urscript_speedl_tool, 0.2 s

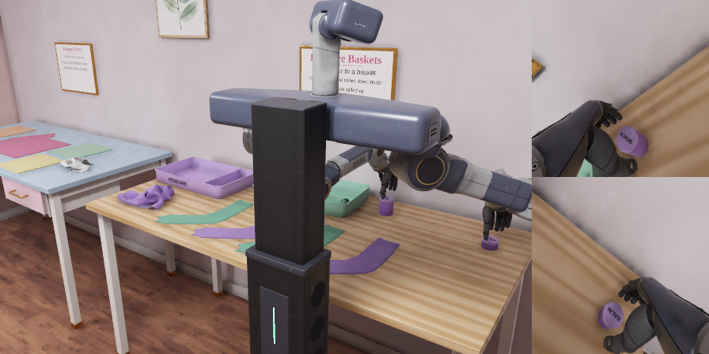R 713 690 1430, 0 100 0, 61 0 79, 73, tips 15 3 124, 21 91 126, 4 91 125, -12 92 121, -27 93 108. L 450 653 1715, 4 100 6, -60 7 -79, 73, tips 15 -3 124, 21 -90 125, 4 -91 125, -12 -91 121, -28 -93 108. Base. Camera 751, -1 32 95, 100 2 0

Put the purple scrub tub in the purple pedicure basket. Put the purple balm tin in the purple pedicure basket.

speedl(in_tool([-0.003, 0.004, 0.015, 0.00, 0.00, 0.00]), a=5) # right
rq_move(60) # right
set_thumb([0.000, 0.000, 0.000]) # right
set_index([0.000, 0.000, 0.000]) # right
set_middle([0.000, 0.000, 0.000]) # right
set_ring([0.000, 0.000, 0.000]) # right
set_little([0.000, 0.000, 0.000]) # right
speedl(in_tool([-0.005, -0.005, 0.017, 0.00, 0.00, 0.00]), a=5) # left
rq_move(63) # left
set_thumb([0.000, 0.000, 0.000]) # left
set_index([0.000, 0.000, 0.000]) # left
set_middle([0.000, 0.000, 0.000]) # left
set_ring([0.000, 0.000, 0.000]) # left
set_little([0.000, 0.000, 0.000]) # left
set_base([0.000, 0.000, 0.00])
